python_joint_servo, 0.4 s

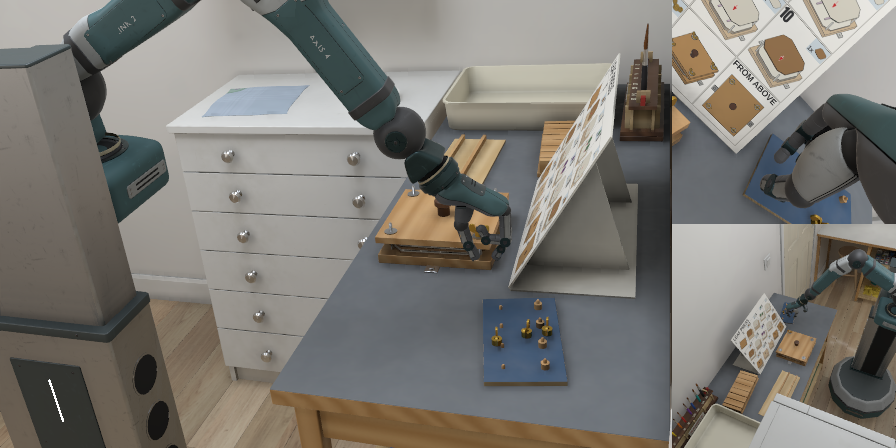R joints 83 51 96 -4 1, 155 -619 88, 1 0 -100, 12 -99 0, 7, tips 15 31 124, 15 63 125, 7 44 74. Torso joints 723. Base. Camera -950 -848 711, 83 35 -44, 33 -93 -12
arm.servo_j([1.443, 0.889, 1.672, -0.066, 0.012])
arm.gripper.move(0.007)
arm.move_thumb(0.015, 0.031, 0.124)
arm.move_index(0.015, 0.063, 0.125)
arm.move_middle(0.007, 0.044, 0.074)
torso.move(0.723)
base.move(0.000, 0.000, 0.000)

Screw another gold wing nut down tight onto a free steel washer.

arm.servo_j([1.588, 1.008, 1.484, 0.005, 0.017])
arm.gripper.move(0.000)
arm.move_thumb(0.016, 0.039, 0.122)
arm.move_index(0.017, 0.054, 0.122)
arm.move_middle(0.006, 0.044, 0.071)
